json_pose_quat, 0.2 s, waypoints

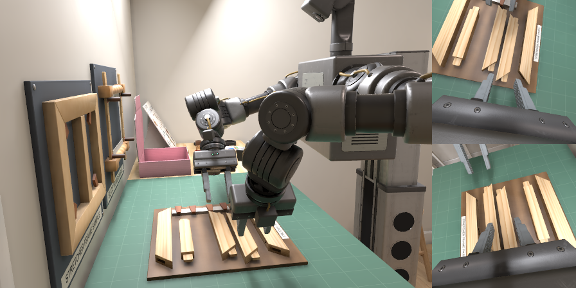R 424 227 97, -9 64 -77, 99 14 0, 42. L 358 400 91, 7 -57 -82, -99 -13 0, 42. Base. Camera 434 1032 388, -1 -98 -19, -100 1 -3
{"right": {"position": [0.424, 0.227, 0.097], "rotation": [0.258, -0.617, -0.709, -0.224], "gripper": 0.042}, "left": {"position": [0.358, 0.400, 0.091], "rotation": [0.198, 0.717, -0.629, 0.225], "gripper": 0.042}, "base": [0.000, 0.000, 0.000]}

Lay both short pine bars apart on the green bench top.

{"left": {"position": [0.361, 0.390, 0.064]}}
